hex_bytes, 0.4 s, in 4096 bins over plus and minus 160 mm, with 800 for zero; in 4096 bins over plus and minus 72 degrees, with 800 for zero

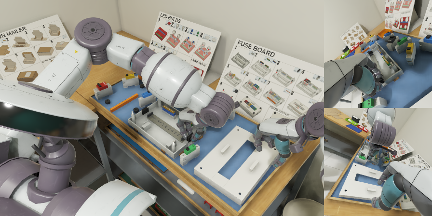R 288 663 536, -1 100 -1, -47 0 88, 30, tips 21 23 153, 22 93 155, 9 54 92. L 67 756 713, -4 100 0, 65 3 -76, 7, tips 22 -45 153, 34 -73 154, 9 -72 154. Camera 824, -4 65 76, 100 6 0

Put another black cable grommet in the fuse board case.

801800800800800800C0B8008008008008008008008008008027FF87C800800800FFF80E8028017F680D7F8800800800
